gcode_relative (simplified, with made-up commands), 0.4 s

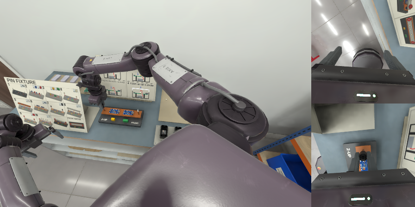R 641 -181 99, 10 7 -99, 55 -84 0, 18. L 621 129 106, 0 0 -100, 0 -100 0, 110. Base. Head -49 52. Camera 107 -58 680, 40 -47 -79, -76 -65 0

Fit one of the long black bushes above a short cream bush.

T1 G91 G1 X-1.1 Y0.1 Z-6.9 A0.0 B0.0 C0.0 S0.0
